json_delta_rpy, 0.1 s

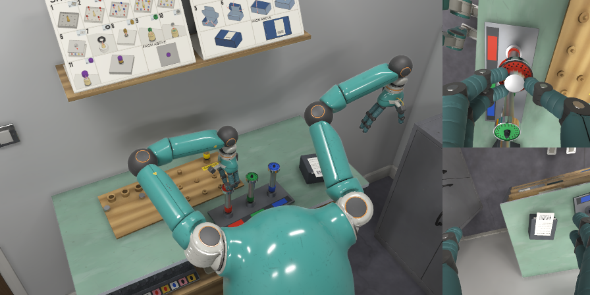R 341 -490 405, 0 0 -100, 0 100 0, 126, tips 0 -75 146, 12 74 147, -12 74 147. L 401 68 197, 2 -1 -100, 94 33 2, 17, tips 0 17 146, 12 -18 146, -12 -16 147. Base. Camera -671 374 1376, 72 -19 -67, -26 -96 -1

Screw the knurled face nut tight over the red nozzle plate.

{"left": {"rotation": {"roll": 0.2, "pitch": -0.2, "yaw": -11.0}, "grip": 0.01}}
